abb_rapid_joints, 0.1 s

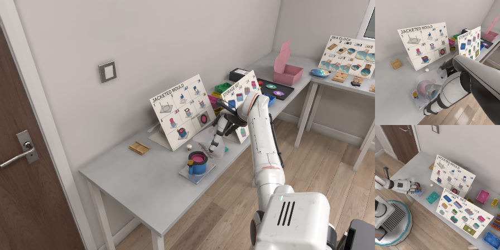R joints 56 -17 95 -3 81 -12, 413 -297 217, 34 30 -89, 51 -85 -9, 115, tips 21 -5 178, 29 137 179, 6 125 178, -17 129 173, -39 131 153. Torso joints 168. Base. Camera -30 474 879, 50 -66 -56, -80 -61 1
MoveAbsJ [55.9,-17.4,95.0,-2.7,80.6,-11.6], vmax, fine, tool0;
g_MoveTo 115.4;
Set_thumb [20.9,-5.3,177.9];
Set_index [29.4,137.5,179.1];
Set_middle [5.7,125.4,177.6];
Set_ring [-17.4,128.5,172.9];
Set_little [-39.1,130.7,153.1];
Set_torso [167.6];
Set_base [0.0,0.0,0.0];

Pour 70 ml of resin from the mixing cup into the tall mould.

MoveAbsJ [60.7,-15.6,94.6,-4.3,83.5,-20.4], vmax, fine, tool0;
g_MoveTo 100.6;
Set_thumb [21.2,16.2,180.6];
Set_index [29.5,129.3,181.1];
Set_middle [6.0,116.5,176.8];
Set_ring [-17.4,128.4,172.8];
